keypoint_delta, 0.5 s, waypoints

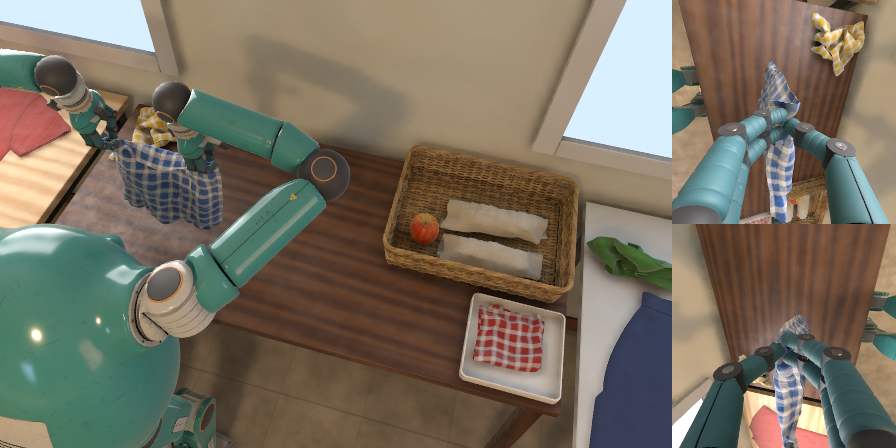R -261 942 839, 8 96 26, -25 27 -93, 0, tips 0 -7 145, 12 5 146, -12 5 147. L -485 940 901, 8 96 26, 28 -27 92, 0, tips 0 8 145, 12 -5 147, -12 -5 147. Base. Camera 2050, 1 81 58, 100 -2 0

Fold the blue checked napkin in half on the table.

R500500500502499503500502495t500507497i500496498m500495498 L500500500501500499501500499t500493497i500506497m500506497 B500500500
